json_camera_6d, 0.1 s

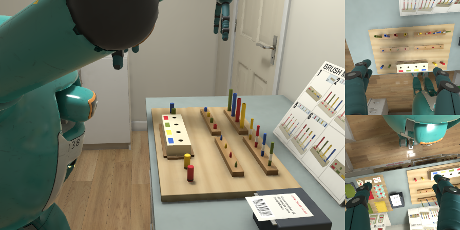R -92 -121 620, -1 93 38, 2 -38 93, 126, tips 0 -75 146, 12 74 147, -12 74 147. L 157 -260 1011, -1 93 37, -2 37 -93, 126, tips 0 75 145, 12 -74 147, -12 -74 147. Base. Camera 493, 1 -93 -37
{"right": {"position": [-0.092, -0.121, 0.620], "rotation": [-1.000, -0.018, 0.013, 0.019, -0.377, 0.926], "gripper": 0.126, "thumb": [0.000, -0.075, 0.146], "index": [0.012, 0.074, 0.147], "middle": [-0.012, 0.074, 0.147]}, "left": {"position": [0.157, -0.260, 1.011], "rotation": [1.000, 0.018, -0.010, -0.016, 0.374, -0.927], "gripper": 0.126, "thumb": [0.000, 0.075, 0.145], "index": [0.012, -0.074, 0.147], "middle": [-0.012, -0.074, 0.147]}, "base": [0.000, 0.000, 0.000]}

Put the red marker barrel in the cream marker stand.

{"right": {"position": [-0.094, -0.122, 0.621], "rotation": [-1.000, -0.016, 0.013, 0.018, -0.376, 0.927], "gripper": 0.126, "thumb": [0.000, -0.075, 0.146], "index": [0.012, 0.074, 0.147], "middle": [-0.012, 0.074, 0.147]}, "left": {"position": [0.154, -0.262, 1.012], "rotation": [1.000, 0.015, -0.011, -0.016, 0.373, -0.928], "gripper": 0.126, "thumb": [0.000, 0.075, 0.145], "index": [0.012, -0.074, 0.147], "middle": [-0.012, -0.074, 0.147]}, "base": [0.023, -0.018, -0.020]}
